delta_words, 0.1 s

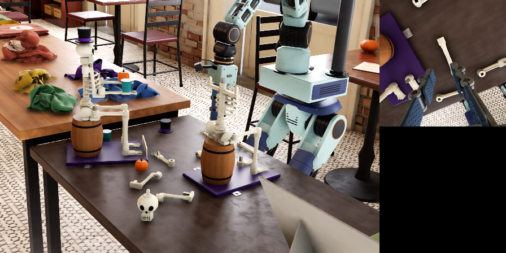R 118 597 1668, -5 100 -2, -41 0 91, 35. Base. Camera 741, 2 36 93, 100 -4 0

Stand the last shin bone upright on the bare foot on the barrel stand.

R left 2 down 44 away 13 ccw 6 tipleft 1 B500500500
